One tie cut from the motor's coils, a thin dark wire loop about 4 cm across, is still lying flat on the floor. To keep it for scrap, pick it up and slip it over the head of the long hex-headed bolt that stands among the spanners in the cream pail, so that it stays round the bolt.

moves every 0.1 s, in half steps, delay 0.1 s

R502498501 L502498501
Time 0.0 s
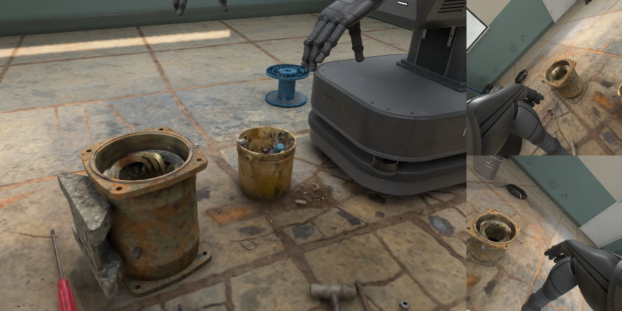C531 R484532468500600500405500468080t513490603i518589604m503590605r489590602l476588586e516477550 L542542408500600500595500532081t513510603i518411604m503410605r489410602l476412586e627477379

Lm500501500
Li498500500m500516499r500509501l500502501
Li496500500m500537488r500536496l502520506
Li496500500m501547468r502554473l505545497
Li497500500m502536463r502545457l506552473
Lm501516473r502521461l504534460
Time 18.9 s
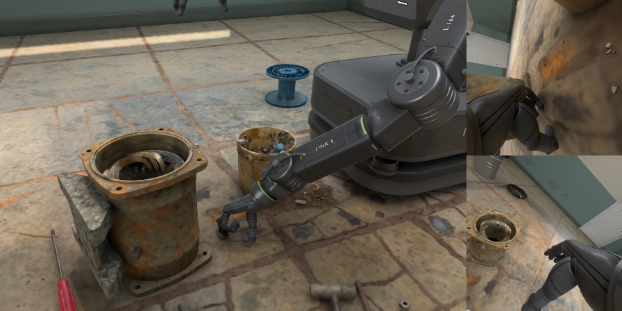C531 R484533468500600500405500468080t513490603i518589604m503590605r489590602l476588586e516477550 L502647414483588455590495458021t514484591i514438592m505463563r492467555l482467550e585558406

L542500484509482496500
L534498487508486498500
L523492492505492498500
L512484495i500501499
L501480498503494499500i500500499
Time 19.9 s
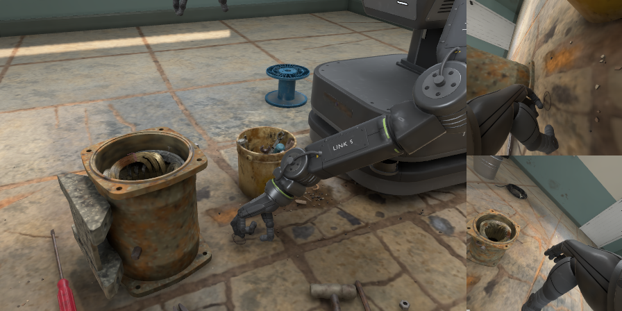C531 R484533468500600500405500468080t513490603i518589604m503590605r489590602l476588586e516477550 L510644411496593464597496478021t514484591i514438591m505463563r492467555l482467550e590556400

L490478502522462501500e494496499
L488480501523460503500
L487480500523462503500
L486482501522462505500
L486484501522462505500
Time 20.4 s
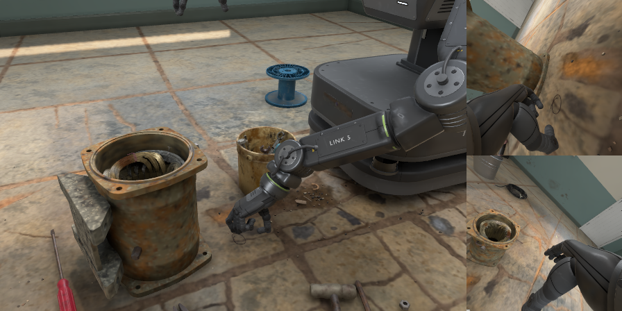C531 R484533468500600500405500468080t513490603i518589604m503590605r489590602l476588586e516477550 L508640411503598480600498505021t514484591i514438591m505463563r492467555l482467550e590555400

L485486503521462507500
L485488503521462507500
L483490502520462509500
L488494501516470508500
L490498502511478506500
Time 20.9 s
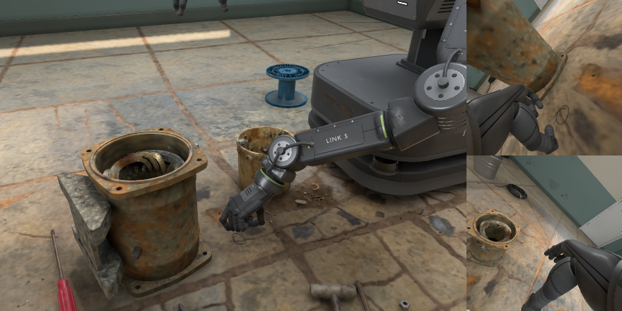C531 R484533468500600500405500468080t513490603i518589604m503590605r489590602l476588586e516477550 L504637412501600498594500534021t514484591i514438591m505463563r492467555l482467550e590558402

hold
hold
hold
L500516504499486502500
L498532508500474500500
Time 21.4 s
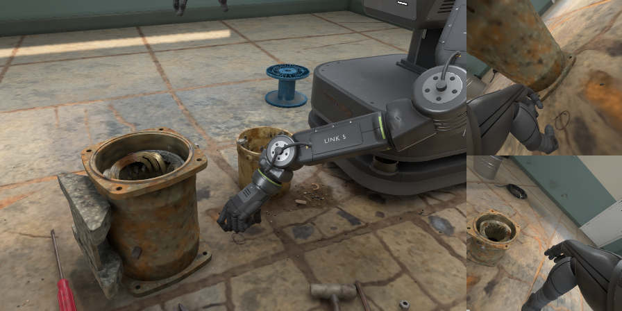C531 R484533468500600500405500468080t513490603i518589604m503590605r489590602l476588586e516477550 L503637413500600500592500539021t514484591i514438591m505463563r492467555l482467550e589559404

L497546510500464500500
L498548508500464500500
L500540504499474502500
L501530503
L500518500
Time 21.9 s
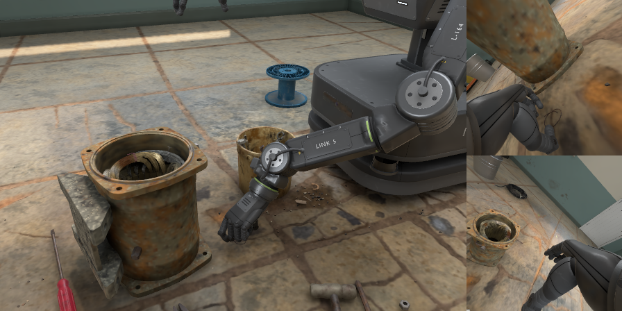C531 R484533468500600500405500468080t513490603i518589604m503590605r489590602l476588586e516477550 L503646414500600500582500558021t514484591i514438591m505463563r492467555l482467550e586564413

L500510500
hold
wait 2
L503500499
L505500498
hold
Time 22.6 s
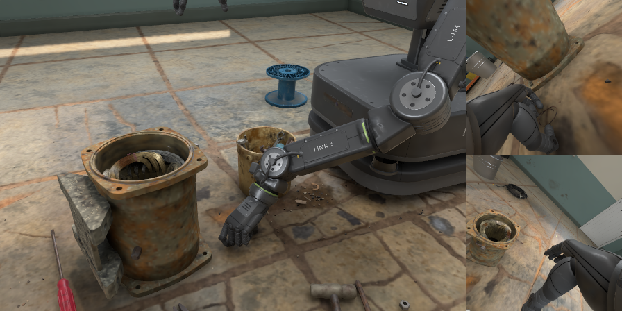C531 R484533468500600500405500468080t513490603i518589604m503590605r489590602l476588586e516477550 L503648414499600500581501558021t514484591i514438591m505463563r492467555l482467550e586565414

hold
Lt500500499
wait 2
Lt500495500i500505500
Lt500496501
Lt500496501
